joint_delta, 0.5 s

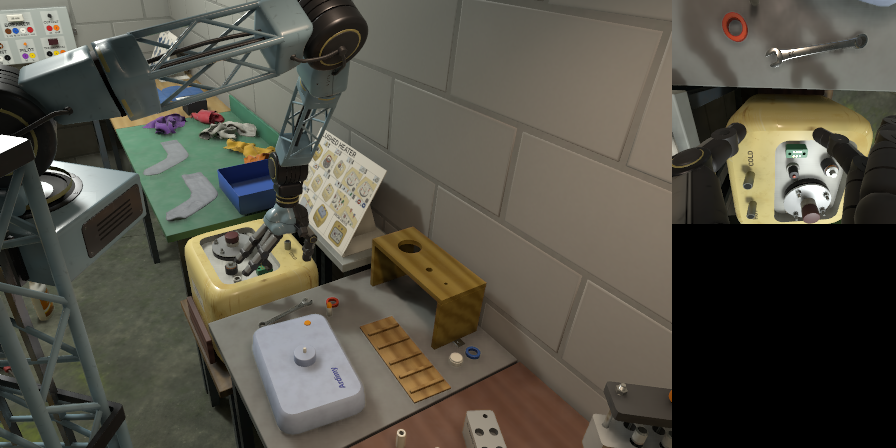R joints 51 74 35 104 -78 35 -94, 600 -259 86, -5 6 -100, -66 75 7, 90, tips 0 -64 176, 30 123 158, 0 50 178, -30 125 157. Torso joints 822. Camera -456 -644 878, 83 19 -52, 23 -97 0

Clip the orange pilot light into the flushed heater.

R570491489513513485504463t500517497i500502498m500477482r500500500
